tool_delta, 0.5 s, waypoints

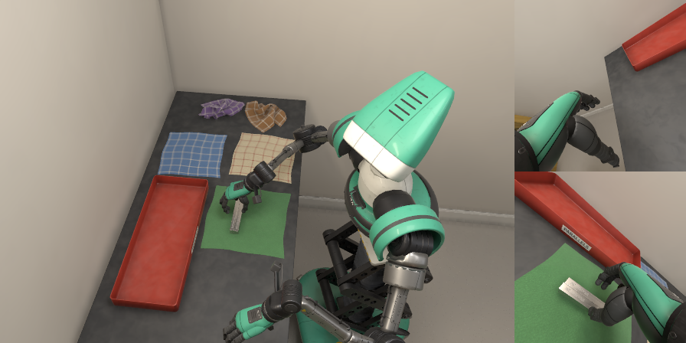R -83 1320 1022, -1 100 -1, -100 0 7, 43, tips 15 18 125, 24 76 126, 6 75 126, -10 40 66, -22 39 59. L -24 1196 509, 0 100 0, 99 0 15, 96, tips 15 12 123, 21 -106 124, 4 -106 125, -13 -107 122, -28 -104 102. Base. Camera 2229, 0 74 68, 100 0 0

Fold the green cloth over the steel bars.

R532543482501500428499t500500500i500501500m500500500r500500499l500500500 L500500500 B500500500
